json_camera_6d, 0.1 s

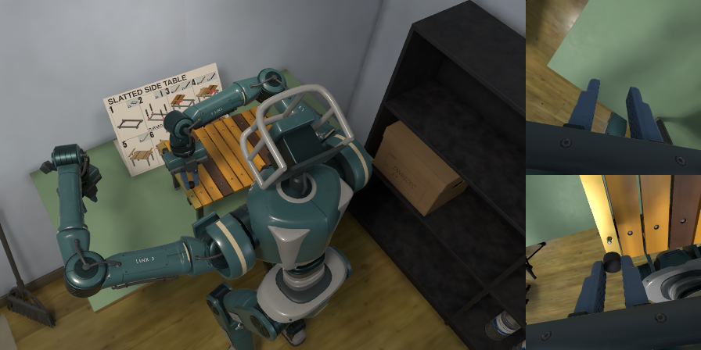R -209 24 1363, 6 75 66, 86 -38 35, 19. L -491 80 1311, -7 59 80, 49 -68 54, 32. Base. Camera 1416, 7 -58 -81
{"right": {"position": [-0.209, 0.024, 1.363], "rotation": [-0.512, -0.543, 0.665, 0.856, -0.380, 0.350], "gripper": 0.019}, "left": {"position": [-0.491, 0.080, 1.311], "rotation": [-0.871, -0.430, 0.238, 0.486, -0.684, 0.544], "gripper": 0.032}, "base": [0.000, 0.000, 0.000]}

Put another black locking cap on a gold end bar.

{"right": {"position": [-0.210, 0.029, 1.366], "rotation": [-0.513, -0.542, 0.666, 0.857, -0.378, 0.352], "gripper": 0.000}, "left": {"position": [-0.491, 0.079, 1.311], "rotation": [-0.871, -0.430, 0.237, 0.486, -0.684, 0.544], "gripper": 0.032}, "base": [0.000, 0.000, 0.000]}
